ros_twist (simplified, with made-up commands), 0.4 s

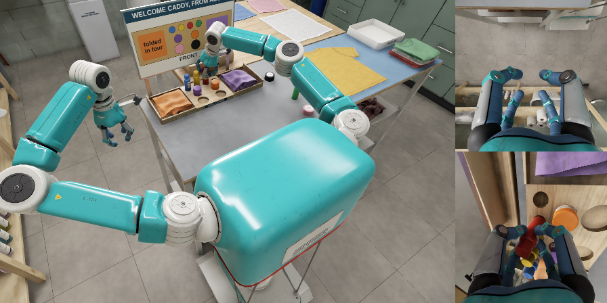R 691 -133 79, 34 6 -94, -67 71 -20, 23, tips 0 -18 123, 16 0 122, 0 19 123, -22 0 123. L 421 317 158, -1 -1 -100, -72 -70 1, 40, tips 0 27 123, 27 0 123, 0 -27 123, -27 0 123. Base. Camera -200 326 747, 52 -35 -78, -53 -85 2

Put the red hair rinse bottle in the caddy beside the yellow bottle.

right_twist: {linear: {x: 0.000, y: 0.001, z: -0.020}, angular: {x: 0.00, y: 0.00, z: 0.00}}
right_gripper: {position: 0.008}
right_thumb: {thumb_x: 0.000, thumb_y: 0.000, thumb_z: 0.000}
right_index: {index_x: 0.001, index_y: 0.000, index_z: 0.003}
right_middle: {middle_x: 0.000, middle_y: 0.000, middle_z: 0.000}
right_ring: {ring_x: 0.000, ring_y: 0.000, ring_z: 0.000}
left_twist: {linear: {x: 0.000, y: 0.000, z: 0.000}, angular: {x: 0.00, y: 0.00, z: 0.00}}
left_gripper: {position: 0.040}
left_thumb: {thumb_x: 0.000, thumb_y: 0.000, thumb_z: 0.000}
left_index: {index_x: 0.000, index_y: 0.000, index_z: 0.000}
left_middle: {middle_x: 0.000, middle_y: 0.000, middle_z: 0.000}
left_ring: {ring_x: 0.000, ring_y: 0.000, ring_z: 0.000}
cmd_vel: {linear: {x: 0.000, y: 0.000}, angular: {z: 0.000}}
